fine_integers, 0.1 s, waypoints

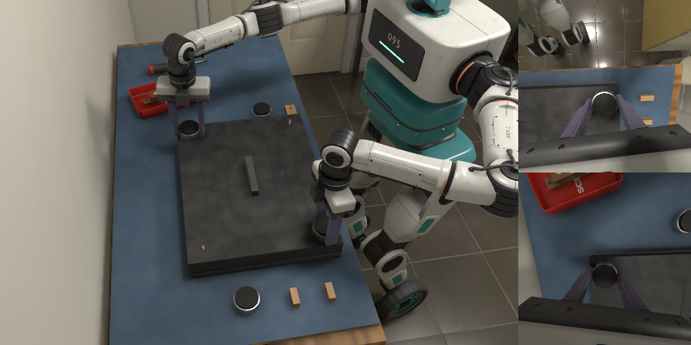R 633 -177 89, 0 0 -100, -89 45 0, 57. L 466 263 89, 0 0 -100, 17 99 0, 57. Base. Camera 901 807 1020, -30 -61 -74, -90 43 1
63330,-17742,8866,-16496,26717,35,5713,46561,26326,8869,2701,31291,-5,5711,0,0,0

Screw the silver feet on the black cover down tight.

63384,-17869,8937,-18231,25553,35,6313,46635,26409,8950,594,31389,7,6312,-1,-9,-3
